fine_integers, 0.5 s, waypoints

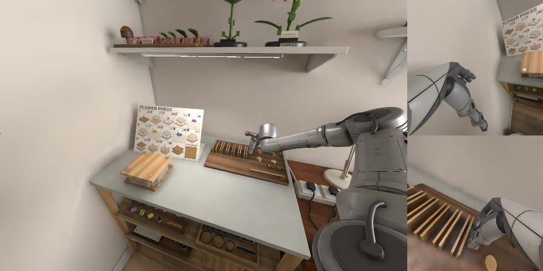R 651 -617 27, 15 15 -98, 71 -71 0, 3, tips 17 37 122, 19 65 124, 7 48 69, -11 45 62. L 604 300 379, 0 0 -100, -100 0 0, 104, tips 9 10 133, 25 -112 135, 6 -113 135, -11 -113 131. Base. Head -27 30. Camera 136 -42 558, 77 -39 -51, -45 -89 0
65058,-61720,2728,-28115,-11679,-3033,335,1745,3717,12235,1864,6546,12354,721,4797,6937,-1085,4516,6161,60384,30044,37928,-22210,22216,60,10370,877,991,13309,2490,-11246,13485,647,-11256,13531,-1139,-11326,13128,0,0,0,-4666,5279

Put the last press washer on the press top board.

65058,-61720,4728,-28124,-11537,-3131,12,1748,4120,12102,1939,6102,12161,722,4750,7132,-1085,4535,6323,60407,30120,37931,-22214,22215,23,10370,877,991,13309,2492,-11246,13485,647,-11255,13531,-1139,-11326,13128,-54,-53,6,-4666,5279
